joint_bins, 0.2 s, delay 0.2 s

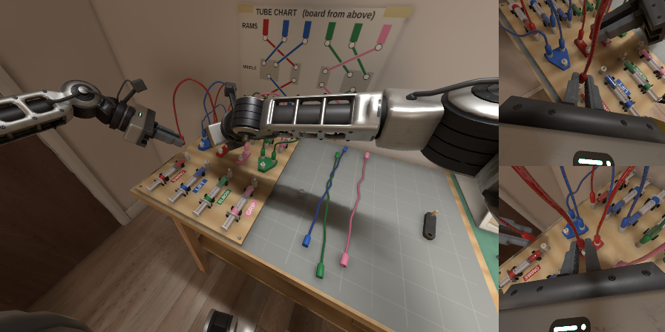R joints 95 -2 -103 79 -124 42 58, 527 196 83, 55 54 -64, 70 -71 0, 12. L joints 76 79 -80 97 -53 53 -57, 485 303 86, 38 -66 -65, -87 -50 -1, 12. Torso joints 299. Base. Head 13 43. Camera 121 18 377, 71 16 -68, 22 -98 0

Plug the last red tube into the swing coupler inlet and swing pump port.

122 128 126 128 119 126 133 1 121 127 126 127 129 121 122 1 128 128 128 128 128 128
